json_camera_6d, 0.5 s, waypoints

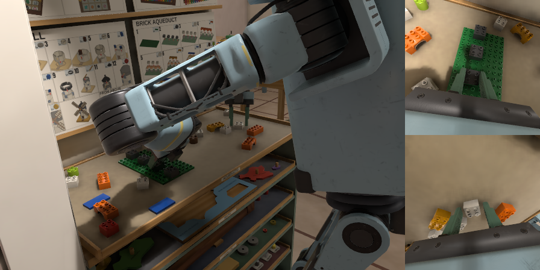R 144 -47 1332, -2 100 5, 98 3 -19, 47. L -139 81 1032, -44 55 71, 68 -31 67, 30. Base. Camera 1305, -5 -92 -38
{"right": {"position": [0.144, -0.047, 1.332], "rotation": [0.191, -0.046, 0.981, 0.981, 0.027, -0.190], "gripper": 0.047}, "left": {"position": [-0.139, 0.081, 1.032], "rotation": [-0.587, -0.774, 0.237, 0.679, -0.311, 0.665], "gripper": 0.030}, "base": [0.000, 0.000, 0.000]}

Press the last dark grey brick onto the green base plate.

{"right": {"position": [0.144, -0.046, 1.332], "rotation": [0.191, -0.046, 0.980, 0.981, 0.027, -0.190], "gripper": 0.000}, "left": {"position": [-0.139, 0.081, 1.032], "rotation": [-0.587, -0.774, 0.237, 0.679, -0.311, 0.665], "gripper": 0.047}, "base": [0.000, 0.000, 0.000]}
